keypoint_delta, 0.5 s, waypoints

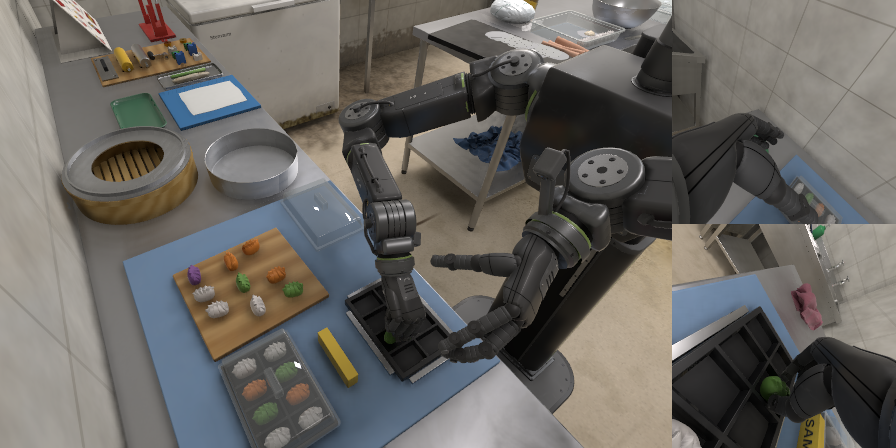R 106 633 347, -27 94 -20, 53 -3 -85, 5, tips 12 26 104, 13 51 105, 5 36 58, -8 35 51, -18 34 46. L 116 356 230, -87 48 11, 5 -14 99, 81, tips 13 10 103, 18 -89 104, 3 -90 105, -11 -90 102, -24 -88 86. Camera 671, 0 72 70, 100 0 0

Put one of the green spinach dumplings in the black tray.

R500498500494500510506500490t501492500i500509500m500501503r500498503l501499501 L500500501
